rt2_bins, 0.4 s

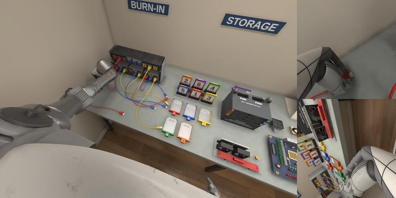R 230 -224 89, 62 71 31, 49 -4 -87, 9, tips 16 33 135, 16 68 135, 7 47 80, -11 44 71. L 641 649 21, 10 2 -99, -3 -100 -2, 4, tips 18 -43 132, 15 -77 136, 7 -48 68, -11 -46 60. Base. Head 22 55. Camera 120 28 755, 53 22 -82, 38 -93 0

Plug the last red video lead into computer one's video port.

0 128 128 128 128 128 128 234 128 128 128 128 128 128 128 128 128 128 128 128 110 133 133 125 140 99 255 130 107 119 134 159 116 128 129 133 128 130 132 128 128 128 128 128
